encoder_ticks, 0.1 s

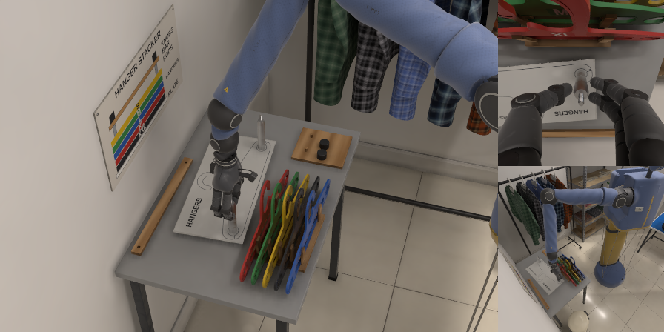R joints -4 101 -52 96 -33 6 68, 339 -863 897, 0 1 -100, 90 44 0, 30, tips 0 -27 176, 15 25 178, -15 25 178. Torso joints 925. Base. Camera 1211 302 2504, -45 -55 -71, -75 66 -3
2004,3202,1453,3145,1670,2116,2823,30,0,-27,176,15,25,178,-15,25,178,925,0,0,2048

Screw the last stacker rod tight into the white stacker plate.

1966,3209,1477,3144,1686,2124,2552,29,0,-27,176,15,25,178,-15,26,178,925,0,0,2048
